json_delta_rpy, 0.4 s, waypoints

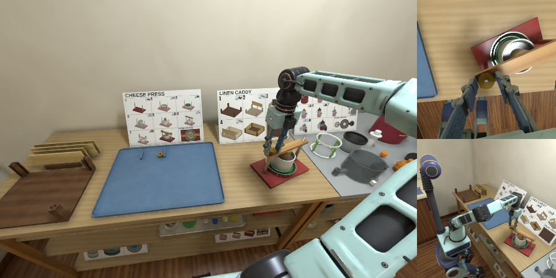R 461 -196 177, -1 -2 -100, 17 -99 2, 42. Base. Head -7 40. Camera 5 125 632, 77 -9 -64, -12 -99 0

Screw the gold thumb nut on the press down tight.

{"arm": {"position": {"x": -0.1, "y": -0.7, "z": -0.6}, "rotation": {"roll": 1.3, "pitch": 0.2, "yaw": 50.0}}}
